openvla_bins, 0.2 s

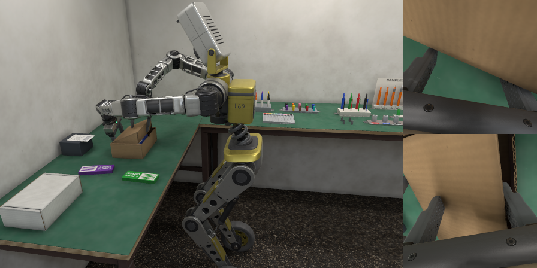R -316 -35 1576, -17 90 41, 97 22 -9, 70. L -428 15 1598, 15 68 72, -12 74 -67, 80. Base. Camera 1432, -3 -92 -38

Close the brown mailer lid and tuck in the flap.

130 130 128 128 130 125 161 128 128 128 128 128 128 185 128 128 128
